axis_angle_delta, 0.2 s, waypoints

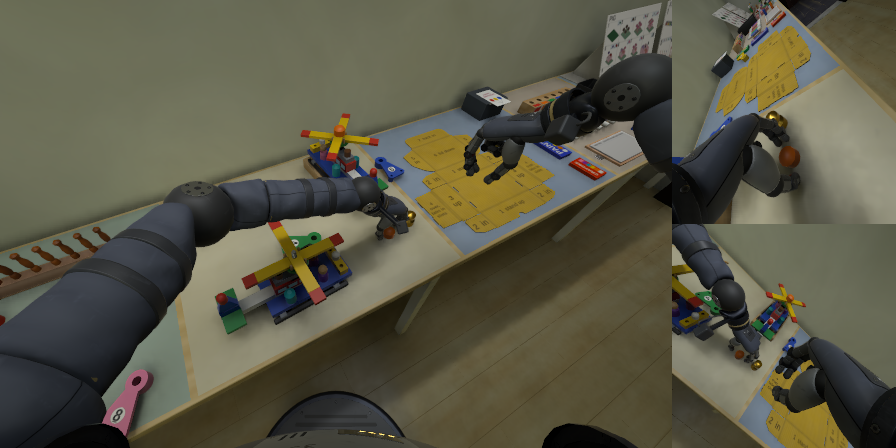R 530 -281 272, 0 0 -100, 79 61 0, 18, tips 15 31 124, 24 63 125, 6 63 125, -10 40 66, -21 39 59. L 581 -147 21, 0 0 -100, -62 79 0, 50, tips 15 -14 124, 24 -79 125, 6 -80 125, -10 -40 66, -22 -39 59. Base. Head 0 52. Camera 126 0 622, 62 0 -78, 0 -100 0

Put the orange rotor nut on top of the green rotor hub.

right position: 0.0 0.0 0.0; gripper: 1.8; thumb: 0.0 0.0 0.0; index: 0.0 0.0 0.0; middle: 0.0 0.1 -0.1; ring: 0.0 0.0 0.0; little: 0.1 0.0 0.0
left position: 0.0 0.1 -0.3; rotation: 0.11 -0.99 -0.03 0.1; gripper: 5.0; thumb: 0.0 -0.1 0.0; index: 0.0 0.0 0.0; ring: 0.0 0.0 0.0; little: 0.0 0.0 -0.1
head: -0.1 -0.2
